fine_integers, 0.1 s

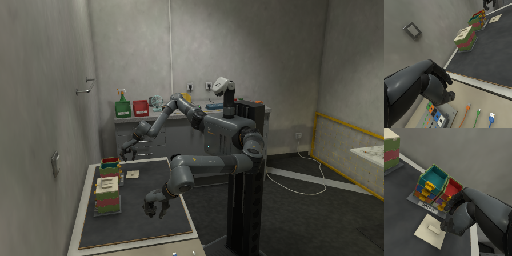R 479 -434 955, -3 1 -100, 86 -52 -3, 29, tips 16 24 124, 26 70 125, 6 70 124, -13 40 67. L 703 303 1030, 3 -11 -99, -50 86 -11, 18, tips 17 -29 123, 25 -64 125, 6 -64 125, -13 -40 67. Base. Camera 1179 1188 1681, -57 -77 -29, -80 59 -1
47922,-43388,95523,-27133,-15329,270,2887,1627,2431,12354,2559,6970,12461,560,6966,12438,-1310,4022,6662,70267,30308,102994,8210,-30224,1783,1846,1727,-2927,12331,2506,-6413,12491,560,-6433,12483,-1313,-4049,6655,0,0,0

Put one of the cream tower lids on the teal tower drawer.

46382,-44081,92259,-27260,-15353,192,2875,1638,2419,12353,2522,6931,12458,560,6917,12435,-1316,4021,6672,70339,30322,102955,8217,-30223,1772,1867,1718,-2938,12331,2517,-6406,12492,560,-6451,12444,-1330,-4047,6665,0,0,5
